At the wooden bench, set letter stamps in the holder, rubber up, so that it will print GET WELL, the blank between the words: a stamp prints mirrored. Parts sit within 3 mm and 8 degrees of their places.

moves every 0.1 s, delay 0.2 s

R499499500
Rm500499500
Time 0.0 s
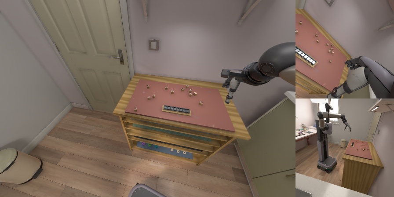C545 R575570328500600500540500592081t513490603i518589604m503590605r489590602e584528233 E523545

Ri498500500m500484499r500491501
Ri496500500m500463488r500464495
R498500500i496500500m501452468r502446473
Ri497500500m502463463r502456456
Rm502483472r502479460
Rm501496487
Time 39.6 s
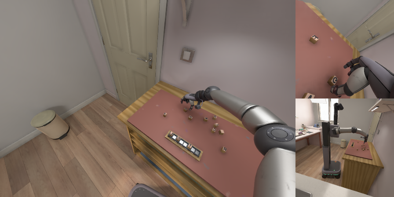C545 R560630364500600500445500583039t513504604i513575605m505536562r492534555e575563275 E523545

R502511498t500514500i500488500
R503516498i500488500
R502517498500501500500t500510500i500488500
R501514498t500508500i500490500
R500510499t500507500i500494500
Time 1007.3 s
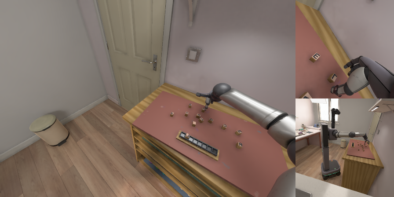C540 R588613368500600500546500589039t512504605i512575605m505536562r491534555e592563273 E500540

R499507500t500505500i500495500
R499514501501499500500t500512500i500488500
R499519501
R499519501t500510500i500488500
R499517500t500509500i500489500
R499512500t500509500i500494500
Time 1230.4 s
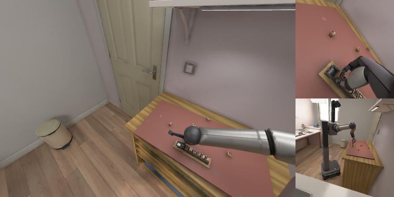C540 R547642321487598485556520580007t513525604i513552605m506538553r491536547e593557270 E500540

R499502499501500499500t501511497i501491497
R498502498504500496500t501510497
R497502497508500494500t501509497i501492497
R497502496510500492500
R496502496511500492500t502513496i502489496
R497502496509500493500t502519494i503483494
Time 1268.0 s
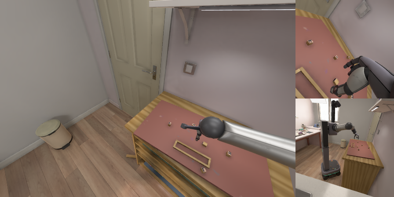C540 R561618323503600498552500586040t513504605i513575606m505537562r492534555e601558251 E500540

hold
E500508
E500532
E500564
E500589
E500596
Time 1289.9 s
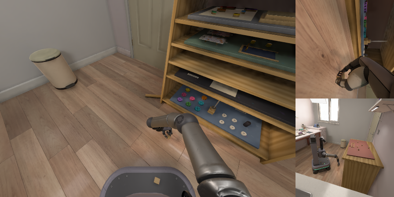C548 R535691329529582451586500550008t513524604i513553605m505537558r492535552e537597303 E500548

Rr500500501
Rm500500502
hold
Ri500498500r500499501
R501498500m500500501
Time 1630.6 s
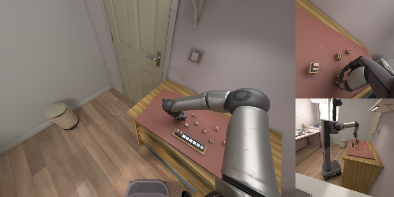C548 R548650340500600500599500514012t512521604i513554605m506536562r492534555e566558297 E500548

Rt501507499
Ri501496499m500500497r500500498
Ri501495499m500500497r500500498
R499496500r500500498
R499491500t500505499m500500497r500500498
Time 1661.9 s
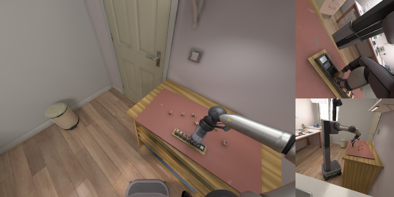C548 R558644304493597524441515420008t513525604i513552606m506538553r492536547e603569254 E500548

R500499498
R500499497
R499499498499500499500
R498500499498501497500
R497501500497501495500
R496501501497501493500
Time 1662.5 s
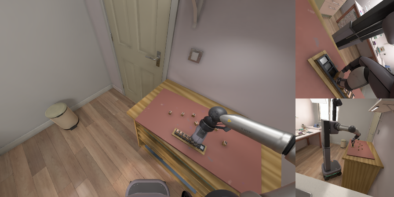C548 R558644304493597523441515420008t513525604i513552606m506538553r492536547e603570253 E500548

R496501501497501492500
R496501501497502492500e495493513
R496501500498502493500e496496510
R497501500499501494500
R498501500499501495500
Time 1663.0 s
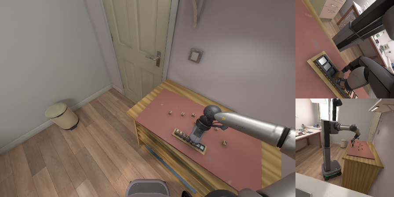C548 R558645304504598519441518421008t513525604i513552606m506538553r492536547e601566259 E500548

R498501500
R498501500500500498500
R499500500
hold
hold
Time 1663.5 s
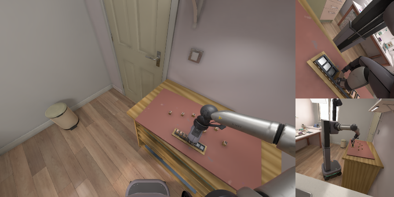C548 R557645304509598518442520421008t513524604i513552605m506538553r492536547e600565261 E500548

R499501500500500501500t502517494i503483493
R499502500t502518494i503481493
R499502500500501502500
R499502500t502519493i503481492
Rt502519494i503482493
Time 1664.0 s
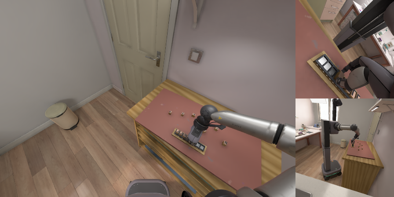C548 R557646304509598518442520421007t513525604i513551605m506538553r492536547e600565261 E500548

Rt502517495i503484494
hold
Rt502516495i503486494
Rt501515496i501487495
Rt501514496
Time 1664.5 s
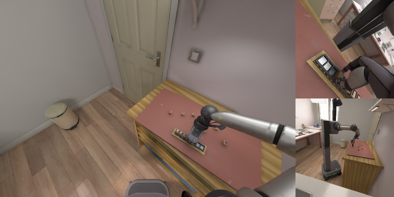C548 R557646304508598518441519422008t513524604i514551605m506538553r492536547e600565261 E500548

Rt501516495i502484494
R500501500t501518494i503484494
Ri503484494
R499502500499500500500i503484494
R500502501497500501500t502519494
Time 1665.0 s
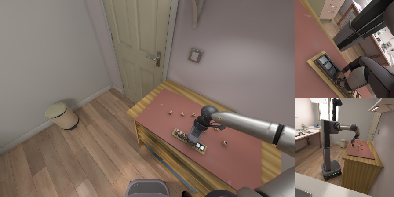C548 R557646304508598518441519422008t513523605i513550605m506538553r492536547e600565261 E500548

R501502502495500504500t502521493
R502502503492500506500t502519494
R502502504491500508500i502485494
R502502504490500508500t501518495
R502502504493500506500t501517495
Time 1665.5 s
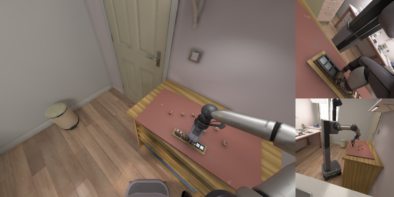C548 R558647304503599511440511421008t513523605i514550605m506538553r492536547e600565263 E500548

R501502502495500504500
Rt502516495
Rt502518494i501484494
Rt503519494i502483493
Ri502483493
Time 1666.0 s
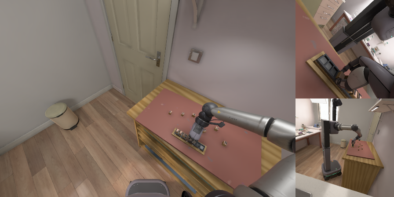C548 R558647305496600503439499421008t512523604i515550605m506538553r492536547e598566267 E500548

hold
hold
hold
Ri499483493
Rt501518494i499485494
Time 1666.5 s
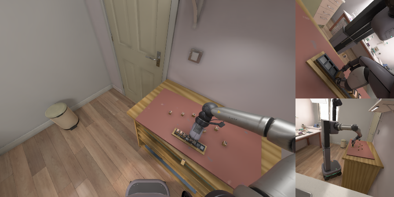C548 R558647305495600502439499421008t513524604i517550605m506538553r492536547e598566267 E500548

Rt501517495
Rt502516495i501486495
Rt502518494i501484493
Rt502516495i501484494
Rt502519494i502483493
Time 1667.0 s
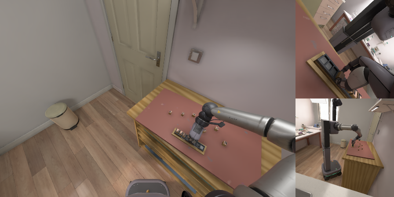C548 R558647305496600503439499420008t512523604i515550605m506538553r492536547e598566267 E500548

Rt502525491i504478490
Rt502524491
Rt502523492i504479491
Rt501518494i502484493
Rt501516495i502485494
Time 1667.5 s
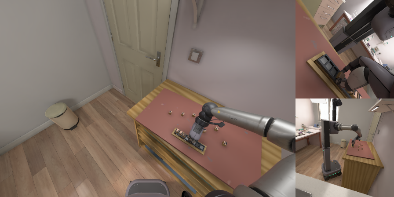C548 R558647305496600503439499420008t512524604i514550605m506538553r492536547e598566267 E500548

Rt501514496i502487495
R500501501t502518495i503483494
Rt503522493i504480492
Rt503523492i504479491
Rt503522492i504480491
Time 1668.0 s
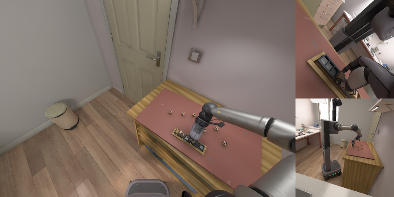C548 R558647305496600503439499420008t510523604i513550605m506538553r492536547e598566267 E500548

Rt502518494i503484493
Rt500507498i501493498
R500500500t499500500i500501500
Rt500498500i500502500
R500499501t501497500i500502500
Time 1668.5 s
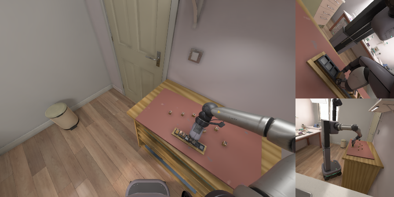C548 R558647305496600502439499420009t510523604i513551605m506538553r492536547e598566267 E500548

Rt501497500i500504500
R499499500t501499500i500505500m500500502r500499503
Rt501499500m500499506r500499504
Rt502501500i500503500m500498506r500500505
Rm500499506r500499505
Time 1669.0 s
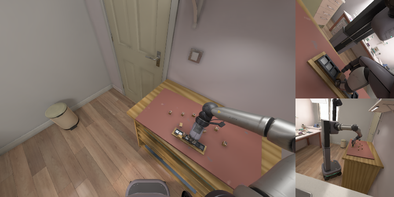C548 R558647305495600502439499420016t511519604i513557605m506537554r492535548e598566267 E500548

Rm500500504r500499504
Rr500499503
hold
Rr500500501
hold
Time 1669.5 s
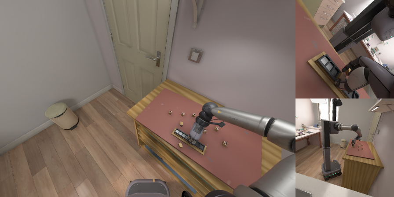C548 R558647305495600503439499420015t513519604i513559605m506536561r492534555e598566267 E500548

hold
hold
hold
Rm499500501
hold
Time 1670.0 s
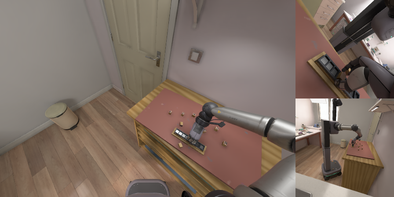C548 R558647305495600502439499420015t513520604i513559605m506536562r492534555e598566267 E500548

hold
hold
hold
hold
hold
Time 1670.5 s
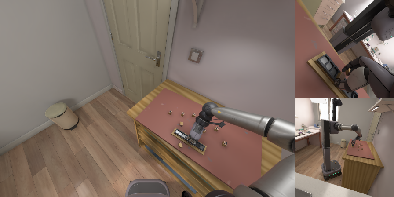C548 R558647305495600502439499420015t513520604i513559605m505536562r492534555e598566267 E500548

hold
hold
hold
hold
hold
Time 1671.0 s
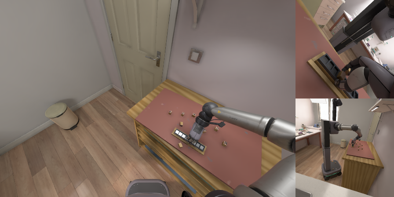C548 R558647305495600502439499420015t513520604i513559605m505536562r492534555e598566267 E500548

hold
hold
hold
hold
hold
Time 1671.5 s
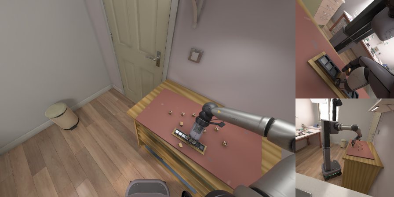C548 R558647305495600502439499420015t513520604i513559605m505536562r492534555e598566267 E500548

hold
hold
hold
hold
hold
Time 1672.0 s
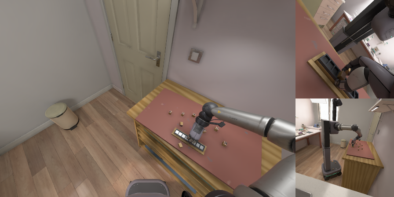C548 R558647305495600502439499420015t513520604i513559605m505536562r492534555e598566267 E500548

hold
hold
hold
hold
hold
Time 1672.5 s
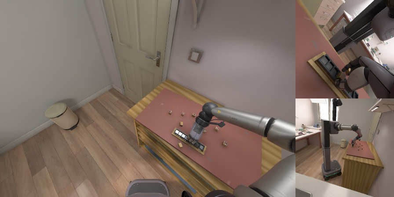C548 R558647305495600502439499420015t513520604i513559605m505536562r492534555e598566267 E500548

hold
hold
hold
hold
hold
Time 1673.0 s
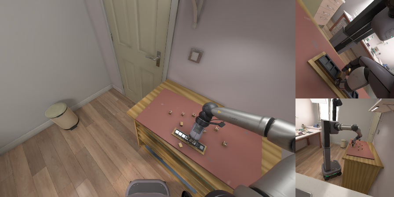C548 R558647305495600502439499420015t513520604i513559605m505536562r492534555e598566267 E500548

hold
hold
Rt500505499i500496499m500500499
Rt501510498i501491498m500500498r500500498
Rt500502500i500499500m501500500r500500501
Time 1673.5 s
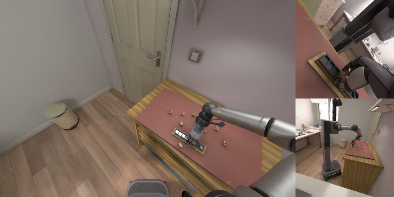C548 R558647305495600502439499420015t513520604i513559605m505536562r492534555e598566267 E500548

Rt500506499i500496500m500500499r500500499
Rt501510497i501492498m500500498r500500498
Rt501513497i501488497
R499501499t500497501i499503501m500500502r500500501
R499502499i499504501m500500502
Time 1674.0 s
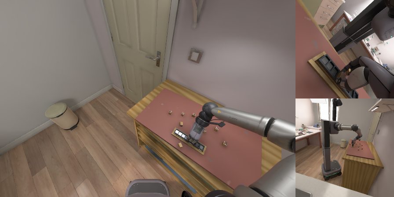C548 R558647305495600503439499420007t513525604i514553604m505536560r492534553e598566267 E500548

R499503500t499496501i499504501
R499503500m500501501r500500501
hold
Rt500501500i500499500
hold
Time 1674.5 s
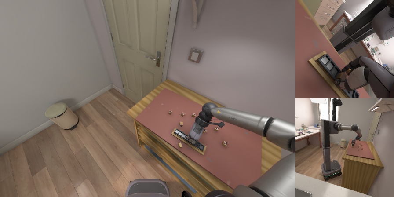C548 R558647305496600503439499420014t512520605i512558606m505536562r492534555e598566267 E500548

Rt501503499
hold
Ri501497499
Rt501502499
hold
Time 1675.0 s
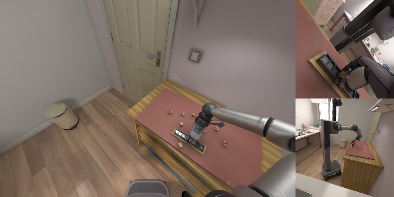C548 R558648305495600503439499420014t512521604i512559606m505537562r492534555e598566268 E500548

Rt500502500i500497500
Rt500506499i500493499m500500499r500500499
Rm500500497r500500498
Rt501506499
Rt501507499i501494498m500500497r500500498
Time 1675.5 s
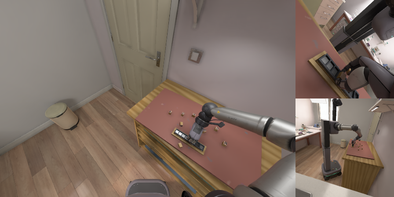C548 R558647305495600503439499420010t512523604i513554605m505537562r492534555e598566268 E500548

Rt501505499i501495499m500500497r500500498
Rt501503499i501497499r500500498
Rt500501500i500498500m500500497r500500498
Ri500499500m500500499r500501498
Rt500500501m500500501r500501500
hold
Ri501500500m500500502r500500502
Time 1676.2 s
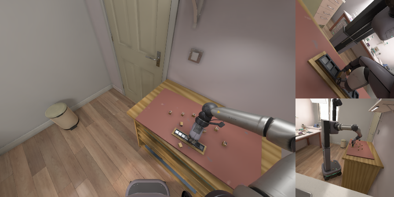C548 R558647305495600503439499420009t512524604i513554605m505537556r492534550e598566268 E500548

Rt501500500m500500502
Rm500500502r500499502
Ri499500500m500500502
hold
Rr500500501
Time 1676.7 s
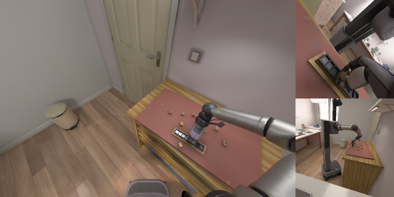C548 R558647305495600503439499420010t513523604i514555605m505537559r492534553e598566268 E500548

Rt500499500m500500501
hold
hold
hold
hold
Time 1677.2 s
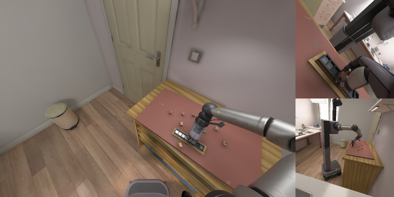C548 R558647305495600503439499420011t513523604i513555605m506537561r492534554e598566268 E500548

Rt500501500
hold
hold
hold
hold
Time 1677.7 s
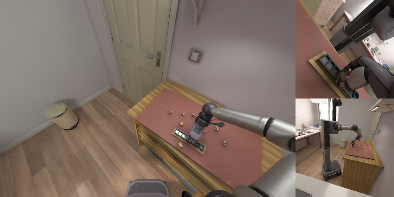C548 R558647305495600503439499420010t513523604i513555605m506537561r492534554e598566268 E500548

hold
hold
hold
hold
hold
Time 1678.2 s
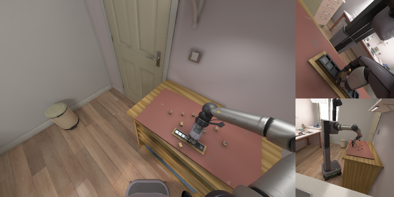C548 R558647305495600503439499420010t512523604i513555605m506537561r492534554e598566268 E500548

hold
Rt500499500
hold
hold
R500502500
